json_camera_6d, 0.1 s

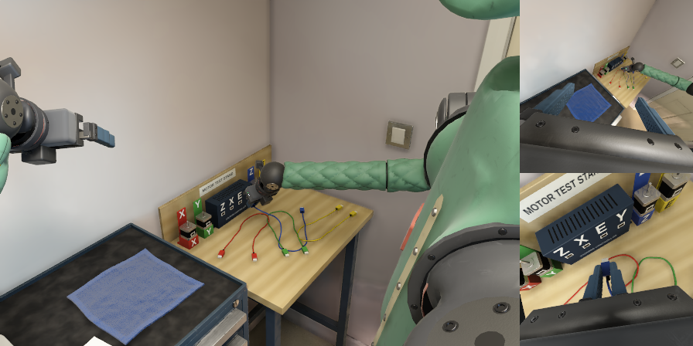R -26 106 1494, -34 47 81, 83 -26 50, 14. L -307 -48 695, 9 12 99, 99 -9 -7, 110. Base. Camera 887, -1 -88 -47
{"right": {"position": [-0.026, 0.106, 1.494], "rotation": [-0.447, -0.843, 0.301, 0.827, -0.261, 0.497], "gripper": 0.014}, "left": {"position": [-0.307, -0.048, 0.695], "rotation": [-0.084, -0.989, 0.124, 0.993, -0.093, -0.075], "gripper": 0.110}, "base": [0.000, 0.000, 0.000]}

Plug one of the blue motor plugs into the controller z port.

{"right": {"position": [-0.060, 0.129, 1.476], "rotation": [-0.521, -0.824, 0.222, 0.741, -0.308, 0.596], "gripper": 0.000}, "left": {"position": [-0.307, -0.048, 0.695], "rotation": [-0.084, -0.989, 0.122, 0.993, -0.094, -0.075], "gripper": 0.110}, "base": [0.000, 0.000, 0.000]}
